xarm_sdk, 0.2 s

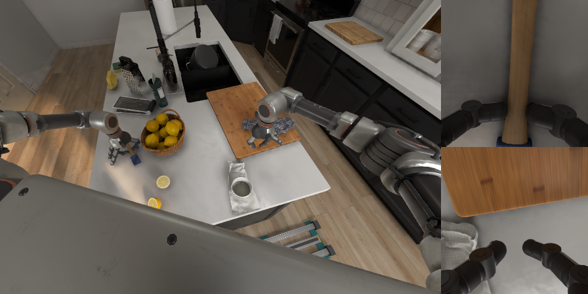R 568 -40 113, 0 0 -100, 48 -88 0, 15, tips 0 -17 145, 23 103 129, 0 15 146, -23 102 129. L 437 595 3, 0 1 -100, 78 -63 0, 15, tips 0 19 129, 23 -97 134, 0 -13 130, -23 -98 134. Base. Head 15 56. Camera 119 18 723, 54 14 -83, 26 -97 0
right.set_servo_cartesian([568.4, -39.5, 113.4, -179.9, 0.0, 28.8])
right.set_gripper_position(100)
right.move_thumb(0.0, -17.1, 145.0)
right.move_index(23.0, 102.7, 128.7)
right.move_middle(0.0, 15.4, 146.4)
right.move_ring(-23.0, 102.4, 129.0)
left.set_servo_cartesian([437.0, 594.6, 3.1, -179.7, -0.3, 51.3])
left.set_gripper_position(99)
left.move_thumb(0.0, 19.1, 129.0)
left.move_index(23.0, -97.2, 133.7)
left.move_middle(0.0, -13.4, 130.2)
left.move_ring(-23.0, -97.8, 133.5)
base.move(0.0, 0.0, 0.0)
head.move(14.9, 56.1)

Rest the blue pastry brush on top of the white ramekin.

right.set_servo_cartesian([568.2, -39.7, 113.6, -179.9, 0.0, 28.8])
right.set_gripper_position(104)
right.move_thumb(0.0, -17.0, 145.1)
right.move_index(23.0, 102.8, 128.6)
right.move_middle(0.0, 15.6, 146.7)
right.move_ring(-23.0, 102.9, 128.5)
left.set_gripper_position(0)
left.move_thumb(0.0, 15.3, 127.3)
left.move_index(23.0, -91.2, 137.7)
left.move_middle(0.0, -7.5, 127.6)
left.move_ring(-23.0, -94.8, 135.5)
base.move(0.1, 0.0, 0.0)
